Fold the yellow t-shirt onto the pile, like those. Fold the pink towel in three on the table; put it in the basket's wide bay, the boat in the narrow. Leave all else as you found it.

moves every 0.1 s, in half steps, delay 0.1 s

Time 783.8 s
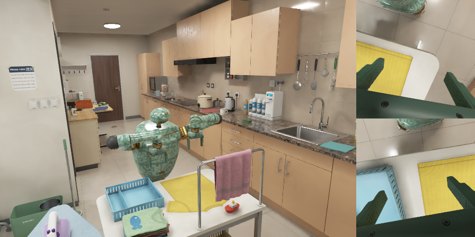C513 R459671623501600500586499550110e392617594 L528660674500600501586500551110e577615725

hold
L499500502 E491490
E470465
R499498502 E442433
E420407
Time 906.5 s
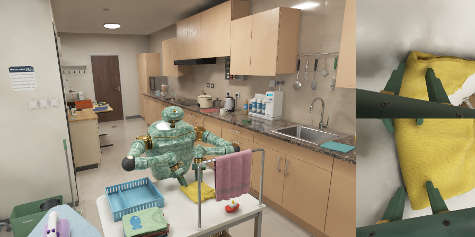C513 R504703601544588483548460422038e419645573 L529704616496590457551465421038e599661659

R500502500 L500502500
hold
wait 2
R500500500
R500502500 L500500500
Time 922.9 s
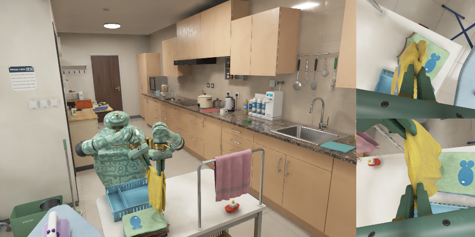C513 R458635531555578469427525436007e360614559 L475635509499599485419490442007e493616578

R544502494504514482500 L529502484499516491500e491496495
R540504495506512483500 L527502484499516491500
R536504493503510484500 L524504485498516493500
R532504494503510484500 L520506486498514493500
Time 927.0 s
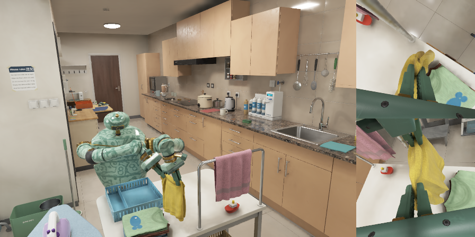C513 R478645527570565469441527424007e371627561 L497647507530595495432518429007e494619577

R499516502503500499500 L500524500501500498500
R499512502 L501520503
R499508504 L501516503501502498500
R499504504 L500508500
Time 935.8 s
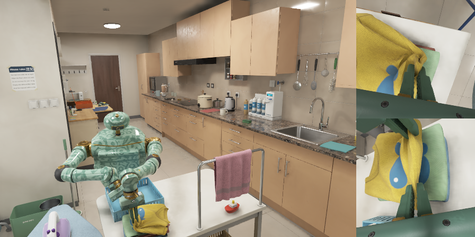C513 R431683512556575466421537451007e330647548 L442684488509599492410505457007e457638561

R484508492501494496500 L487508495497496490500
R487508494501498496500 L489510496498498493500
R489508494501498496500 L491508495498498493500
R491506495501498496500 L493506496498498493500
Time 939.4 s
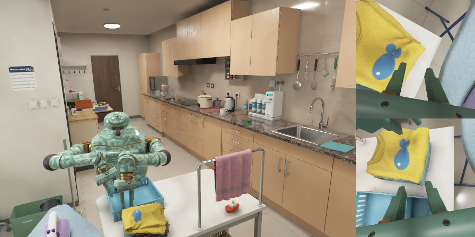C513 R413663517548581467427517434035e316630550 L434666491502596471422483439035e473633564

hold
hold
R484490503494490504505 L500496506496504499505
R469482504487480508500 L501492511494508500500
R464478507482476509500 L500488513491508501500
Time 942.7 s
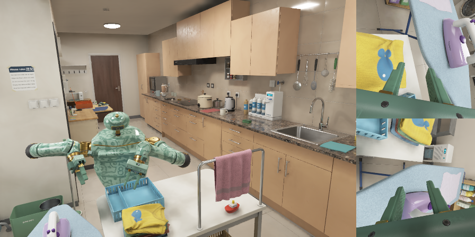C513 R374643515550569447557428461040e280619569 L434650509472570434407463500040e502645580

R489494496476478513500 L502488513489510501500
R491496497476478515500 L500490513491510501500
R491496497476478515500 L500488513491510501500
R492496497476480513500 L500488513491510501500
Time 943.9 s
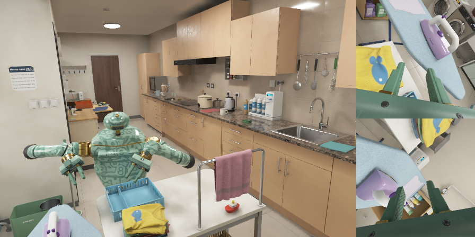C513 R369641513558554439580448530040e272623576 L434643516456554429411465528040e510650589

R497498501479482512500 L501488511491508501500
R499500502479482512500 L499490510491510501500
R498498499480484510500 L499492510494508500500e512500515
R498498499487490506500 L500494506496504501500
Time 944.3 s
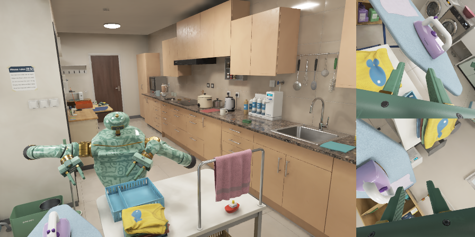C513 R369641513562550439579462548040e270624578 L434641518451549428413466536040e511652591

R499498502
hold
hold
L499500502
hold
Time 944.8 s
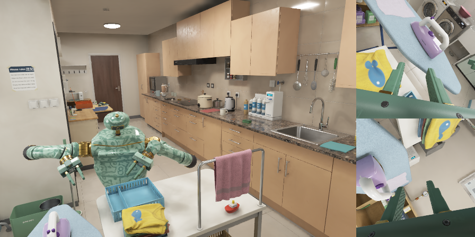C513 R368641513563548439578467554040e270625578 L433641519450548428414466538040e512651593

L499500502
L499500502
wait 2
B500501501
B498506503
B496512506
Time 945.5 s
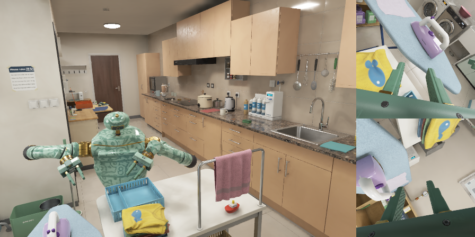C513 R369641513563548439577467554040e270625578 L434641519450548428414467538040e513652593

B494519510
B492525514
B490531516
B488537519
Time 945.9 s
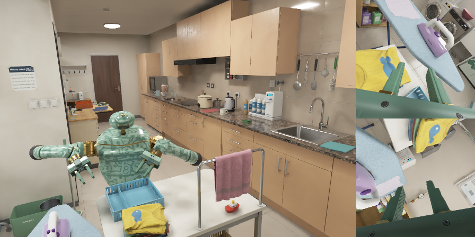C513 R383641516565548441575467557040e280625578 L447641525452548426412467535040e522651600

B486542522
B485546524
B484550526
B483552528
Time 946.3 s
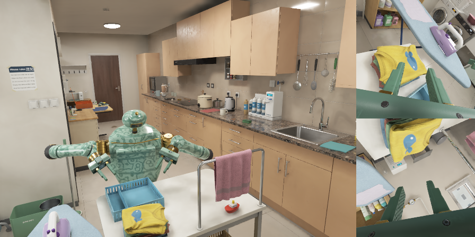C513 R410641524569548446572467561040e302625579 L474641537457548423410467529040e542652616

B481554529
B481557530
B482556529
B482555529
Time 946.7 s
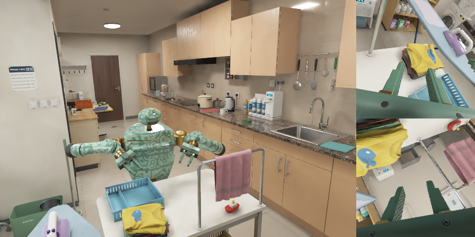C513 R445640538573548452566467568040e331625583 L507641556464548420408466521040e568652640

B481555529
B482553528
B483550526
B485547525
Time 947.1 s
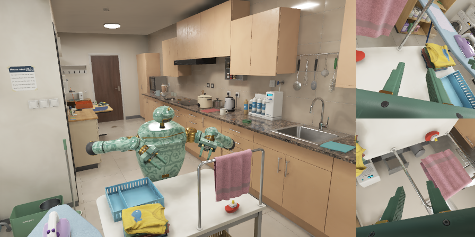C513 R477640553577548458560467573040e360625589 L538641577471548417407466513040e591652666

B487541522
B488538520
B489533517
B491526513
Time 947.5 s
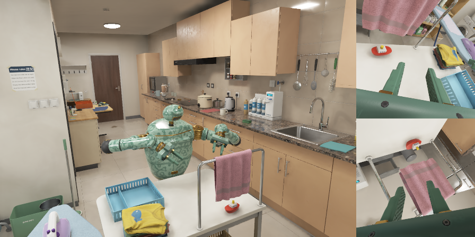C513 R500641567580548463555467577040e383625595 L560641594476548415406466507040e608652688

B494519510
B496513507
L498500499 B498507504
hold
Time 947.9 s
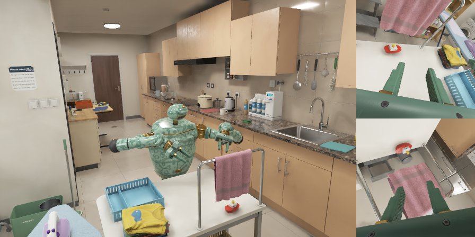C513 R510641573580548466553467578040e394625599 L568641602479548415406466505040e615652699

hold
hold
E492488
E477463
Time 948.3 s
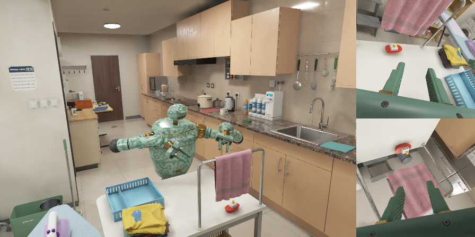C513 R510641573581548466553467578040e395625599 L569641603479548415406466505040e616652700

E460436
E452424
E459435
hold
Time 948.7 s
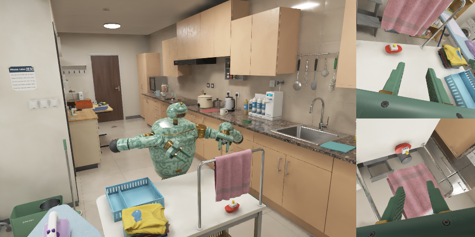C513 R510641573581548466553467578040e394625599 L569641603479548415406466505040e616652700

hold
hold
hold
hold
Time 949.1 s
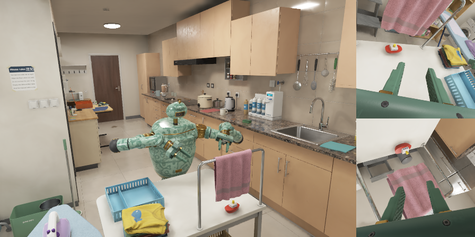C513 R510641573581548466553467578040e394625599 L569641603479548415406466505040e616652700

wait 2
Le503488506
Le509464518
L499498502e511446526
Le509442525
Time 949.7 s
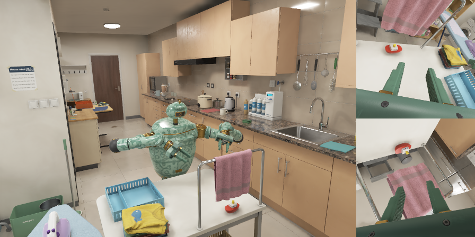C513 R510641573581548466553467578040e394625599 L569641602479548415406467505040e617648701

L499498502e506444523
Le502442522
Le501446521
Le499448520
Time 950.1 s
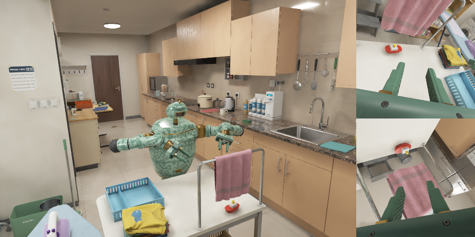C513 R510641573581548466553467578040e394625599 L568641602479548415406466505040e618636706

Le496452516
Le494450515
Re500498500 Le491448513
Le488446514
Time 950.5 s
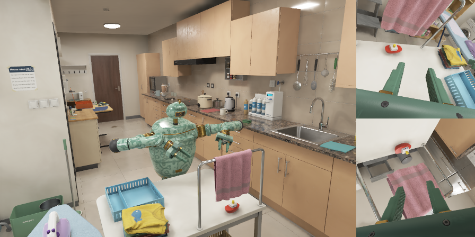C513 R510641573581548466553467578040e394625599 L568641603478548415406466505040e618625710

Le486444513
Le486450511
R502502496498500499510 L503502495499500497510e486458502
R512514481496500498500 L510512480496500498500e493486487
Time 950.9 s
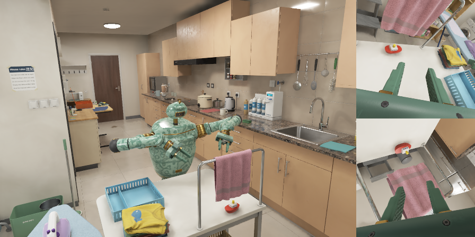C513 R510641573581548466553467578040e394624599 L568641603478548415406466505040e615614713

R523524465495498497500 L518522462495502497500e499506475
R531532453494498495500 L523534447491502495500e502522461
R537536442490498493500 L527538435488504496500e502526454
R540542435488496492500 L531542428486504497500
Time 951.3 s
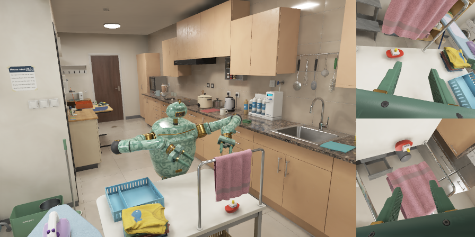C513 R515645566582545465551468580050e398627597 L572646595478545413405468507050e614613708

R544548428487496491500 L534548421485504494500
R547550423488498489500 L537550416485504494500
R547550423486498488500 L535548415485504494500
R546548425485496490500 L536548417484504496500
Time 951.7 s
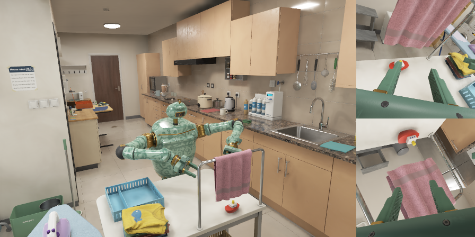C513 R524656551585537464548473584050e407634592 L578656578476537410405472514050e613621695

R544548428487496491500 L534548421484504496500
R541544434490498493500e569488488 L533542427485502494500
R535536441490500493500e576460492 L528536438487502495500
R524524449490500493500e572462497 L523528451490502497500
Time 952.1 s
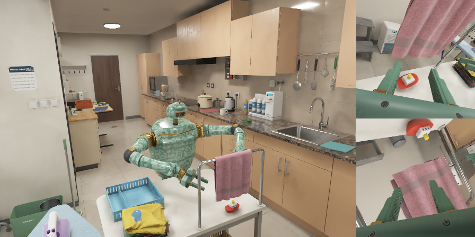C513 R534667536589529463543477587050e421637588 L585666561474528408405478520050e608629680

R516516461493500496500 L517520464492500498500
R508508480 L507508481
L502502496
hold
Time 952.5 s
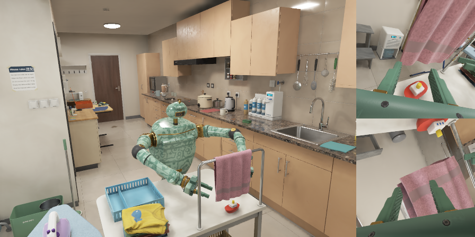C513 R538671528590524463542480589050e433632588 L588672553473524407405480522050e603634673

R497496501
hold
hold
R501498503 L502498501
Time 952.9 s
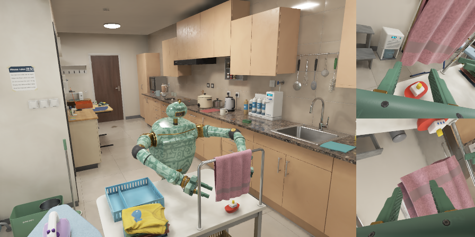C513 R538671528589524462543480588050e433632588 L589671553474524406404480522050e603634673

L504498502
hold
hold
hold
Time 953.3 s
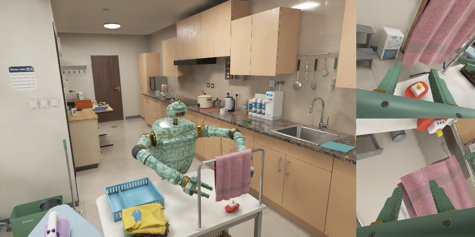C513 R538671528589524462543480588050e433632588 L589671553474524406404480522050e603634673

R505500491 L503498495
R512502481 L506500489
R515502476 L507500486
R512504477 L506500485
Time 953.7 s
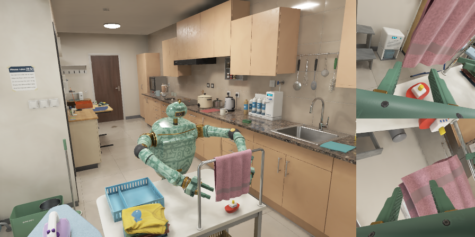C513 R540671526590524463542480588050e436631588 L590672551474524406404480522050e602633671

R511502479499500497500 L505498487
R510502480 L504498488
R510502485 L503498490
R507500490 L498500490
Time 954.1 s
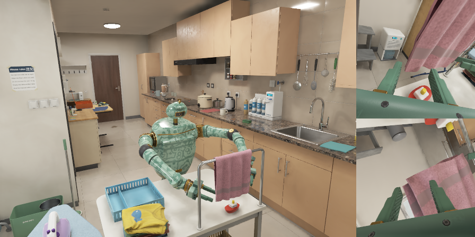C513 R542672521590523463542480589050e444632588 L591672548474524406404480522050e599633668

R509500496 L496500491
R513500500e511510501 L491500491
R514500503e509510500 L488500494
R512500506e506506501 L488500494
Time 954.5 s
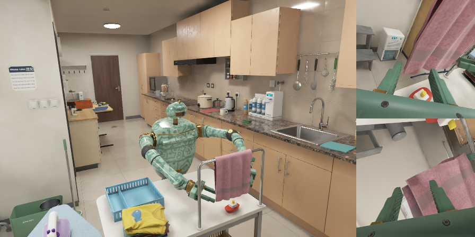C513 R545673520590523463542480589050e447633589 L590672546474524406404480522050e597634665

R512496508e506502501 L489498494
R512496508 L488498496
R512498508 L488498496
R512500508 L488500496
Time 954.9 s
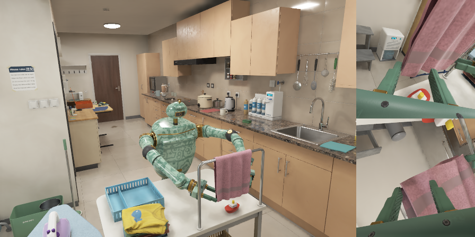C513 R548672522590523463542480589050e449634589 L588672545474524406404480522050e596634664

R510498507 L488498498
R508498506 L489498499
R504498505 L494498499
hold
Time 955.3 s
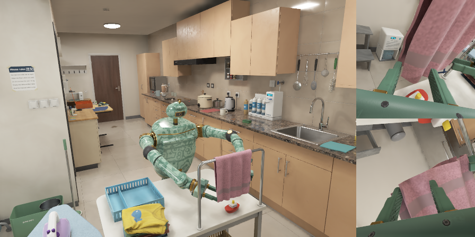C513 R550673523590523463542480589050e450634589 L586672544474524406404480522050e595635664

L499498502
hold
hold
hold
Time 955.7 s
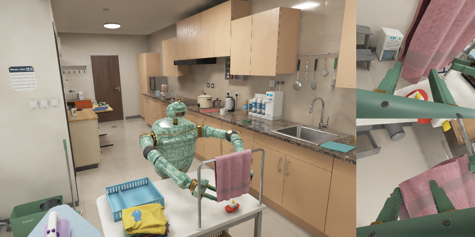C513 R550673523590523463542480589050e450634589 L585672544474524406404480522050e595635664

hold
hold
hold
hold
hold
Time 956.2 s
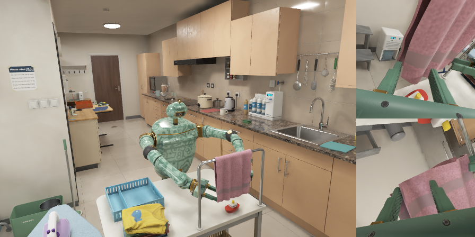C513 R550673523590523463542480589050e450634589 L585672544474524406404480522050e595635664

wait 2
R497498496499502502497 L504498500500498500497
R495498493499504502500 L509500500501496498500
R497500492499504502500 L510500498501496498500
R499500493501504503496 L509500496501494498496
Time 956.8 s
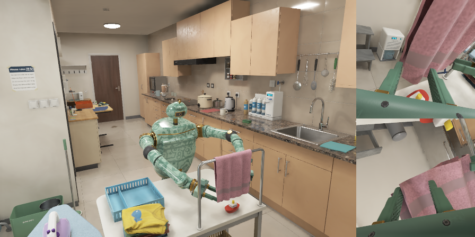C513 R549673522589524461543481588047e450634589 L586672544475524406404481520047e595635664

R502500492501506503500 L509500491501494498500
R504498493499508502497 L507500490501494498497
R506500492499506502500 L504500488501494498500
R506500492499506502500 L501498489501494498500
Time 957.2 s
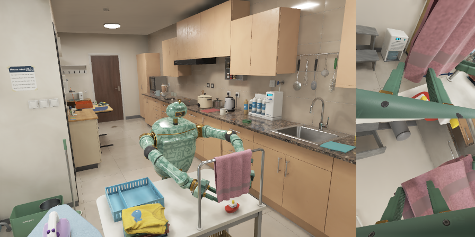C513 R550673520587525458547481586040e451634589 L588673542479525405403482516040e594635662

L501498494500496500500
hold
hold
hold
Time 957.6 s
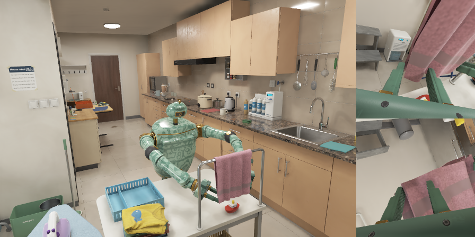C513 R551673519586526455550482585040e453635590 L589673540482525405403482513040e593636661

hold
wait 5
R500498504500498500509 L496498503500502500509
R499496506501494498519 L493496505499506502519
R500496509501492498500 L492496507499508502500
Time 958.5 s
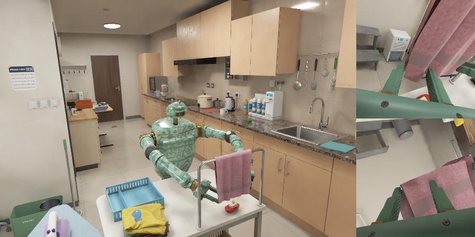C513 R551673519586526456549482585059e453635590 L588673541481525405403482515040e593636661

R500498509501492498509 L494496508499508502528
R500496509499492497500 L492496507499506502500
R500496509499494497500 L493496505499506502500
hold
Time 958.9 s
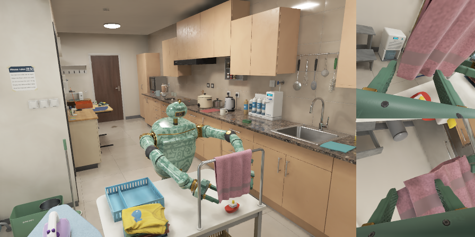C513 R551673521589524461543481588068e453634590 L587673542476524406404480520068e593635662

hold
L499498502
hold
hold
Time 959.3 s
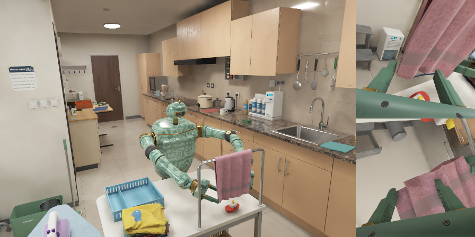C513 R551673521589524462543481588068e453634590 L587672542475524406404480521068e593635661

hold
hold
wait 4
R500498504497492496500e496516498
R499496506493484492500
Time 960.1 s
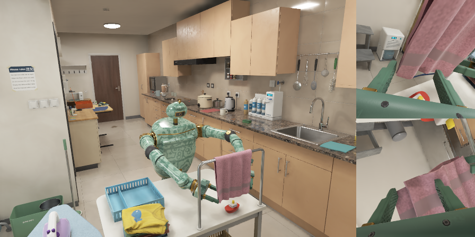C513 R551673521590523463542481589068e453634590 L587672542475524406404480521068e593635661

R497498505492478489500
R498498508491476486500 L499498502
R500498509490478488500
R499498506491482491500
